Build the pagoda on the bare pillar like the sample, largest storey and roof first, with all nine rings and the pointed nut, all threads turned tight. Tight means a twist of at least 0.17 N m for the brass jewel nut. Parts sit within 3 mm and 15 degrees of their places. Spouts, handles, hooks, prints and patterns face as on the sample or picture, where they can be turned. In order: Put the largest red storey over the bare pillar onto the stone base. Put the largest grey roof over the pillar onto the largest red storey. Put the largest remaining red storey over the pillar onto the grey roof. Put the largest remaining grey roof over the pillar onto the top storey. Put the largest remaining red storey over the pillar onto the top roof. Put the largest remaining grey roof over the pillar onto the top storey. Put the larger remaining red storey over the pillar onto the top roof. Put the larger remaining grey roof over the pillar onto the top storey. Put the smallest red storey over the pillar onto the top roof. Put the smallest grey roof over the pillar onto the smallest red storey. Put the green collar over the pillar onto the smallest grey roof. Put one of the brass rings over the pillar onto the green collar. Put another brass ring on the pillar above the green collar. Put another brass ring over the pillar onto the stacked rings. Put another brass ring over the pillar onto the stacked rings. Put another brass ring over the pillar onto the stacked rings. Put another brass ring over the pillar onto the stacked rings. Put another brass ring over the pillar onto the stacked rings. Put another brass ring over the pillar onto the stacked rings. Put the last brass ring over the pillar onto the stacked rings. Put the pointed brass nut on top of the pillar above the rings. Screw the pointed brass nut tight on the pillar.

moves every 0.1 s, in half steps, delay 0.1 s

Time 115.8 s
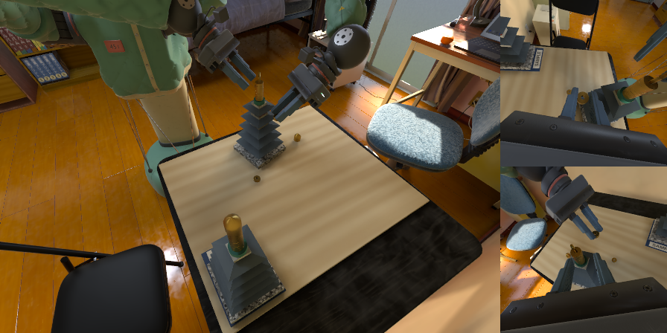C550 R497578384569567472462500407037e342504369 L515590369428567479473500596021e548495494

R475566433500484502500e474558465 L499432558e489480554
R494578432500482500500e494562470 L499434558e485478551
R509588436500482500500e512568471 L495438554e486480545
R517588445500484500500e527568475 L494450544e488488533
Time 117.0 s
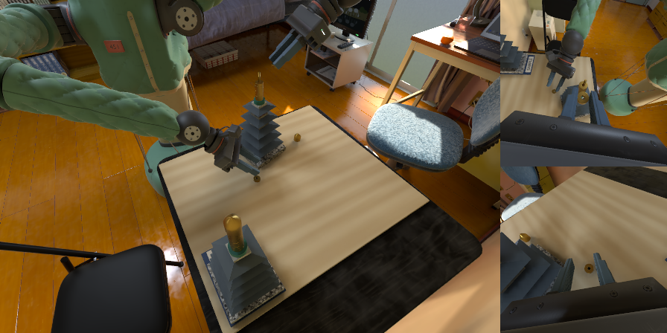C550 R504628354574567495493500400037e347539356 L514567389428567480473500596021e541485519

Re512518499
hold
hold
hold
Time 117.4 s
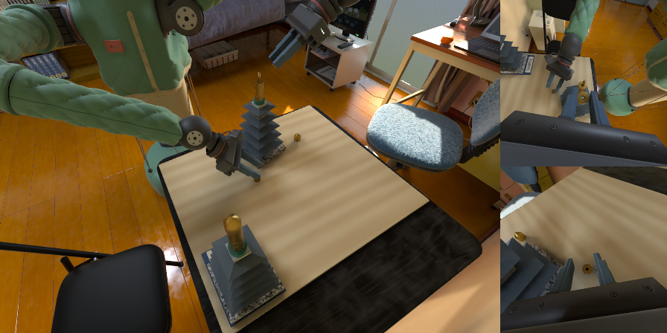C550 R504630353574567495493500400037e348541356 L514567389428567480473500596021e541485519

R498510504 L490496499
R496522504 L480498497
R496534504 L466500492
R496536502 L456502490e502498468
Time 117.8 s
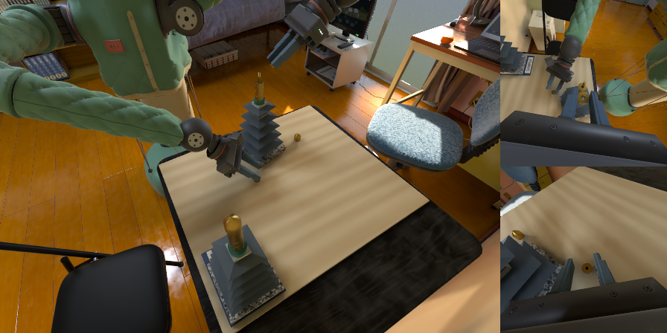C550 R504633353574567495493500400037e348543356 L512567388428567480473500596021e541485518

R498528504 L458500492
R498514502500500500479 L468498494
L480496499
R498498504 L488496499
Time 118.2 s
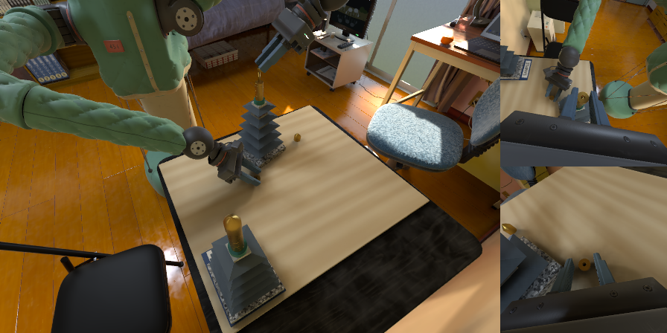C550 R504640353574567495493500400037e348548355 L505568386428567480473500596021e540484516

L494500500
L496504502
L498506502
R498498504500500500495 L498504502
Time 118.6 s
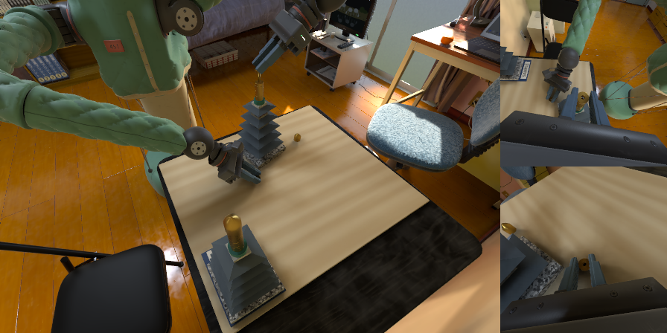C550 R504640353574567495493500400020e348548355 L503569386428567480473500596021e540484515

L498502502
hold
hold
hold
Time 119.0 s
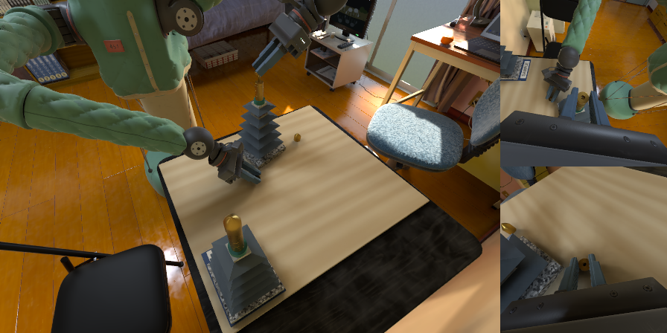C550 R504640353574567495493500400020e348548355 L503570386428567480473500596021e541484515

hold
hold
hold
R498498506
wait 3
R498492504 L498504502
R498484508e512490505 L498512502e507510476
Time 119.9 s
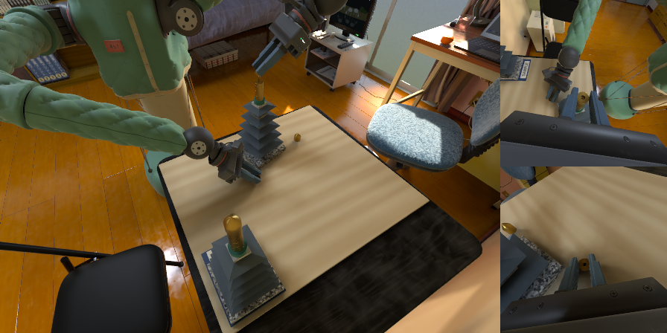C550 R504640353574567495493500400020e348548355 L503570386428567480473500596021e541484515

R497468510500502500500e510480507 L498520502e509512474
R495452514e506474506 L496520502
R491436518500504500500e496468506 L496520504
R487432519500506500500e490466505 L496522502
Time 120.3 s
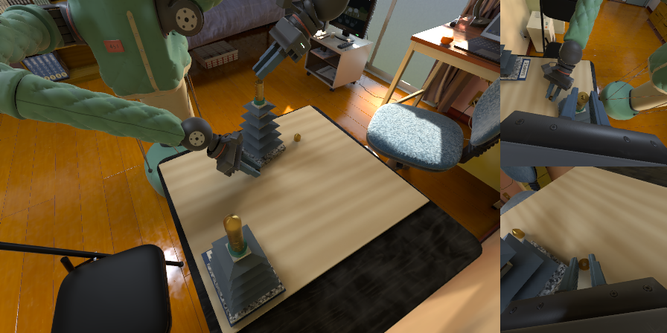C550 R503632355574567494492500400020e348543356 L504572386428566479473500596021e541485514

R483428521500508500500e484464505
R483424527500508500500e484460507 L496524502502500496516
R482426529500506500500e486458509
R482424529500506500500e485454511
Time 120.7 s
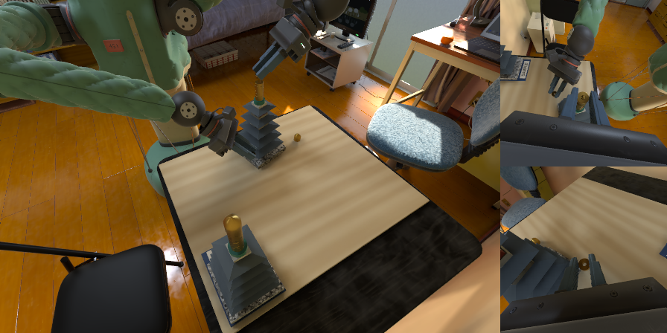C550 R500615361574567489485500401020e342532357 L504574386428566480473500596034e542487513

R482426531500508500500e485456511
R480424537500508500500e489458511 L498492504
R478422539500506500500e491456514 L505494510500498498500
R482424539500506500500e495458516 L515502513500496496500
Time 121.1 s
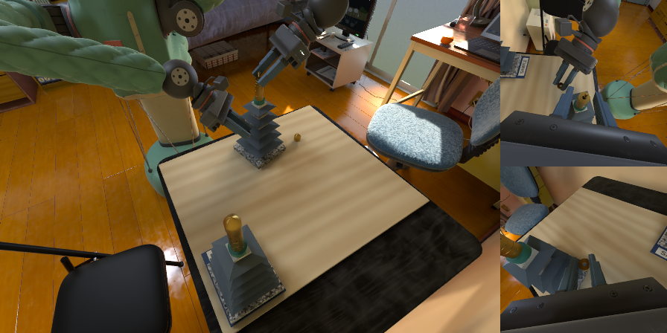C550 R497602367573567486480500402020e338524359 L504576385428567480473500596037e542486513

R488430537500508500500e499460516 L525512511502488492500
R492430540500506500500e503460518 L531518512505480488500
R492430540500504500500e503460518 L531524512507474484500
R494432544e507462520 L531530514507472482500
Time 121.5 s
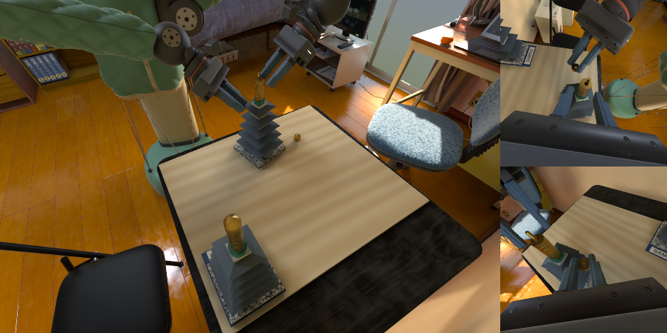C550 R495587375572567482476500403020e336513363 L510579388435572474462500593037e539483516

R500430542 L531532512509470480500e475470487
R508436544 L531536512511468481500e483480487
R512446541 L531538512511468483500e485484481
R512458531 L527542511511470483500e483482471
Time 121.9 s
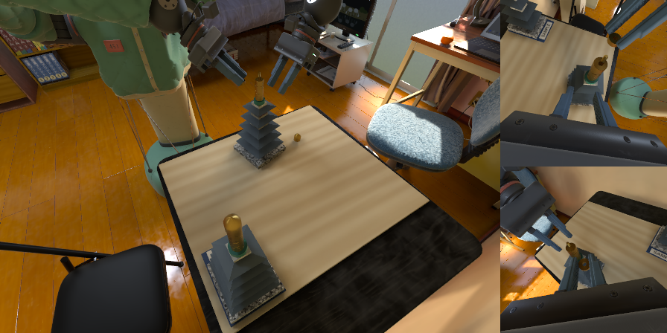C550 R495573384572567482475500403020e336503368 L517587390452581467442500582037e532475516

R509468522 L526542509513468483500e480478459
R505480514 L522540509515468485500e479476449
R502488508 L522542509515468487500e475478439
R502492506 L524544507515470487500e474480431
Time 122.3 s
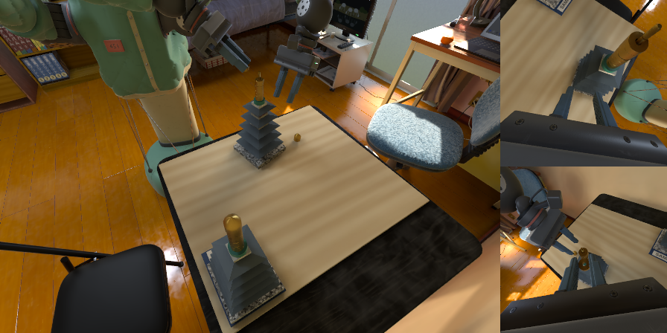C550 R498568388572567482476500403020e338499371 L523597392470589466425500566037e527470511

R500494504 L524546509517470487500e474482423
L522544509517468487500e472482414
L520542509517468489500e473486410
L520544509518468491500e486502417
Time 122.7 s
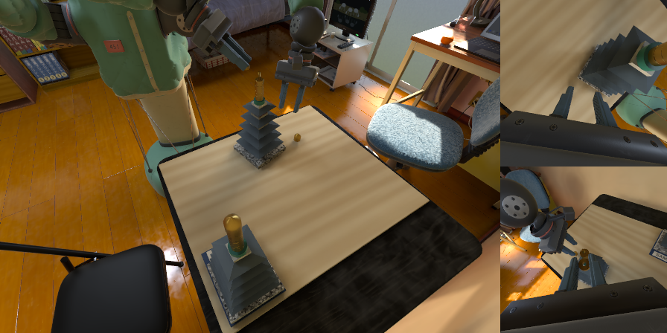C550 R498567388572567482476500403020e339499371 L528607393485595472411500547037e520464498

L522544507518470493500e506518430
L522544507518470493500e515524437
L522544509518468493500e517526435
L519546511520468495500e516530431
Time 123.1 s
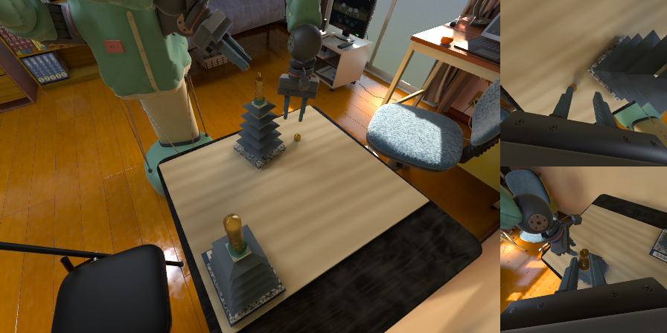C550 R498567388572567482476500403020e339499371 L533618395495599483403500525037e518465485

L520542509520470497500e516532431
L518540507518472497500e519534439
L516536509514478499500e528538453
L514530509508486498500e533540474
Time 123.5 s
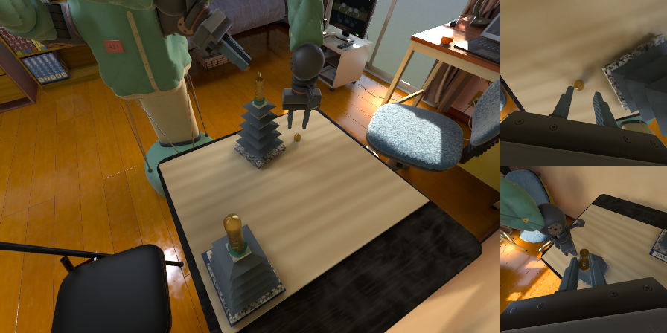C550 R498567388572567482476500403020e339499371 L538628396500600497400500503037e520469473

L508518506e533534488
R498496504 L504510506502498500500e528530493
L500500502e520522493
Le514516491
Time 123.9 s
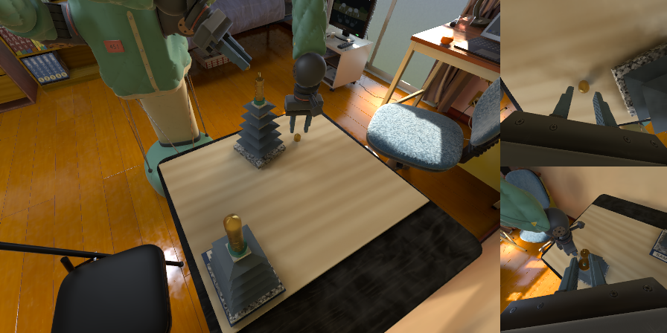C550 R498567388572567482476500403020e339499372 L540632397500600500400500499037e525474472

hold
hold
hold
hold
R510498501 L498508502e524526493
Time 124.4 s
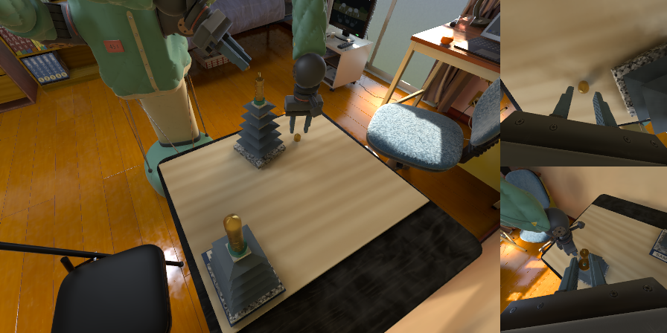C550 R498567388572567482476500403020e339499371 L540632397500600500400500499037e525474472

R522500495 L498522502e538540496
R532502492 L500534502e546550494
R534500492 L500536502e546552494
R526498495 L498526502e538544496
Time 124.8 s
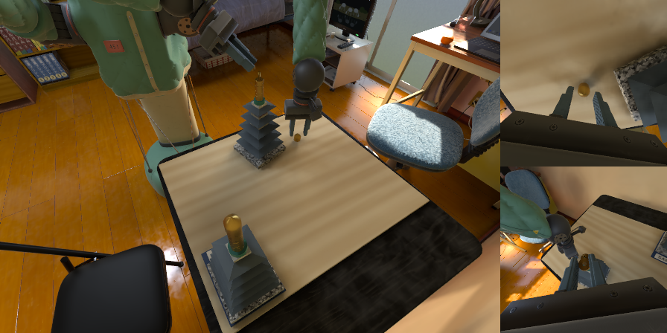C550 R503568387572567482476500403020e343500372 L540637397500600500400500499037e530479473

R512498499 L496512502500498498481e528534497
R500500500 L496500502e518524495
R496502502 L496496502498500500500e512518493
R498506502
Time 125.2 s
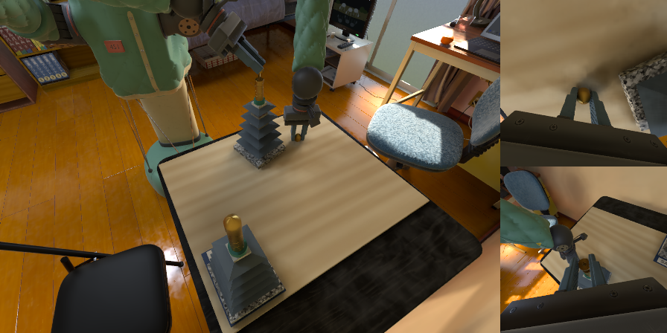C550 R507568386572567482476500403020e346501372 L540641397500600500400500498023e535484474

R500506502
R498504502 L500496500500500500495
hold
L498496502
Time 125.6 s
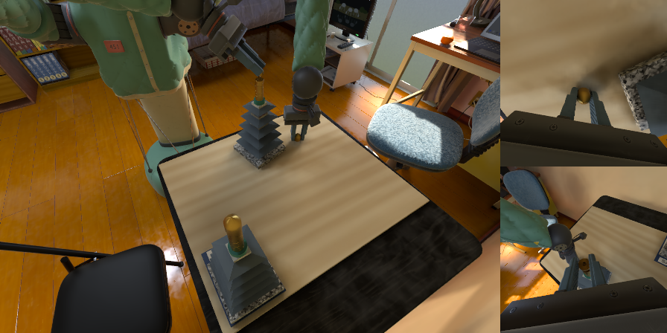C550 R507570386572567482476500403020e347502371 L540641397500600500400500498023e535484474

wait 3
R498496502
hold
hold
R498506502 L496484500e519518511
R498516502 L492468500500496500500e528522531
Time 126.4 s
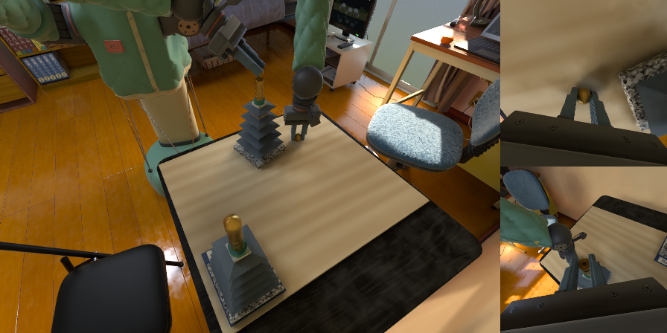C550 R507570386572567482476500403020e347502371 L540641397500600500400500499023e535484474

R498516502 L488450499500488500500e532520548
R496510502 L482436499500478500500e529520556
R496504502 L478424497500470500500e518508549
R496500502500500500517 L476416497500464500500e510502545
